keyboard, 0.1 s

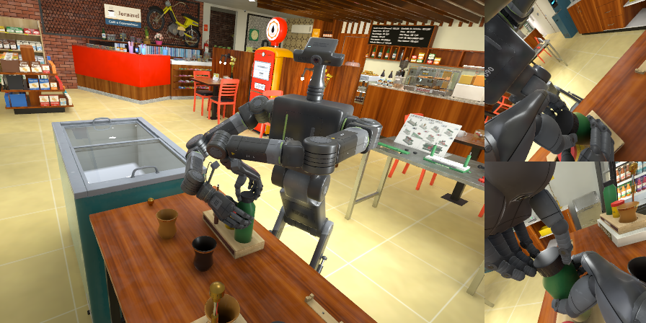R 68 562 865, 81 51 28, 34 -1 -94, 58, tips 16 12 125, 22 84 126, 4 86 125, -13 85 122, -28 81 109. L 67 490 860, 3 100 1, -94 3 -35, 42, tips 16 -18 124, 21 -75 125, 3 -75 126, -13 -69 121, -28 -70 110. Base. Camera 703, 4 38 92, 100 -10 0

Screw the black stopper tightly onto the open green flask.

R> s1 x15 L> s1 x15 thumb -1 0 -1 middle 1 0 -1
